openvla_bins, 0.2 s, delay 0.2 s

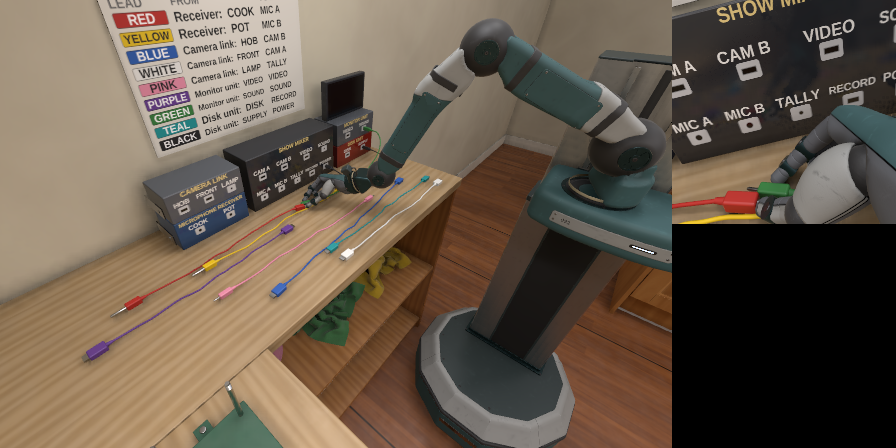R -84 -69 940, -74 66 11, -40 -57 72, 7, tips 16 30 124, 16 60 126, 6 44 70. Base. Camera 540, 0 -79 -62

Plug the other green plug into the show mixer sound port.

128 128 128 128 127 128 13 128 125 128 127 131 128 128 128 128 128 128 128
